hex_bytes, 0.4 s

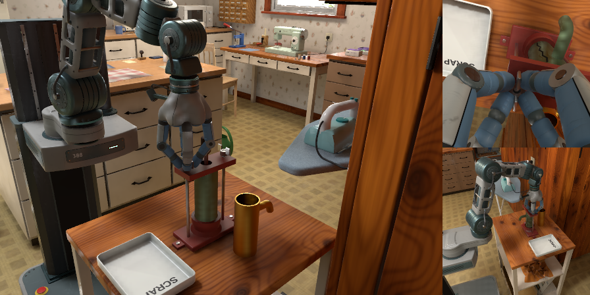R -72 343 717, 0 100 0, 99 0 16, 13, tips 0 -15 157, 17 0 157, 0 16 157, -15 0 157. Camera 564, 1 40 92, 100 -2 0

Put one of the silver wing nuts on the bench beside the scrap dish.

8187E96CF800800800FFF800800800800800800800800800800800800
